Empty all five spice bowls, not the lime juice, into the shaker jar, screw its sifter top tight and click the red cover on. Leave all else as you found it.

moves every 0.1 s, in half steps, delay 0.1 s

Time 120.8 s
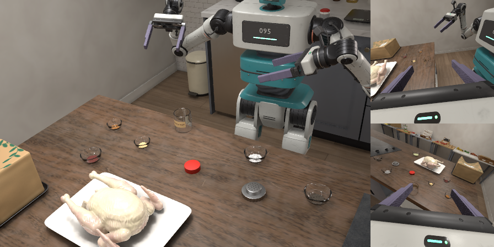C534 R458655628477545414403491521128e475692720 L554653551420538546550502586128e653679551

B522500475
B537499458
R494504496 L492504494 B545498449
B543498451
B532499463
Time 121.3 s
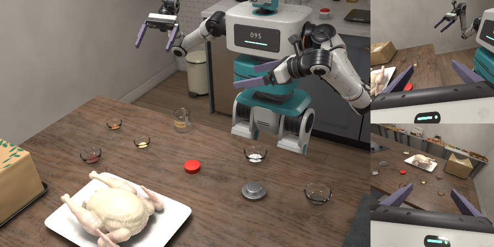C534 R446655631466545417406491534128e475692720 L531654542426538556561502579128e633679532

B516499482
hold
R504496501 L507496502
R502498499
L499502498
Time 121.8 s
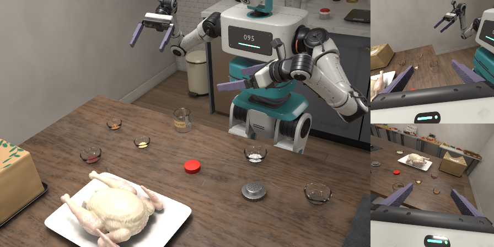C534 R442655633462545419408491538128e474692720 L522653540429538560565502576128e619679522

hold
hold
R485498488494496494500
R467496472486492486497
R447498451479490478500
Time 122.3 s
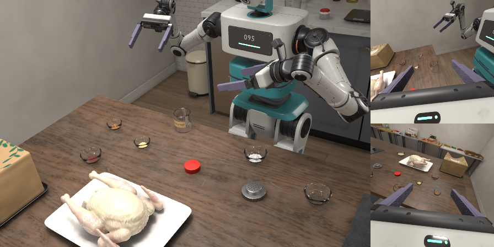C534 R438655630467543416407498536128e474692720 L522653540429538559565502576128e620679522

R432504433476488475500
R426514418476488475500
R430522410481488475500
R441530406486490479496
R451536403491492482494
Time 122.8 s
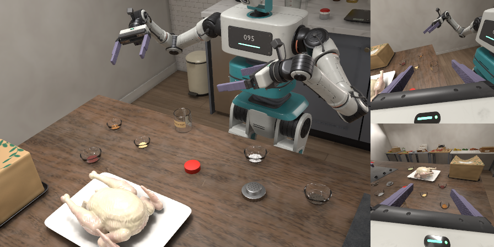C534 R420659607487533406406526522121e465685716 L522653540429538559565502576128e620679522

R460538406495492485500
R467540412498494488500
R473542416501496491500e459480449
R476544415504496494500e461508427
R481550409507494495496
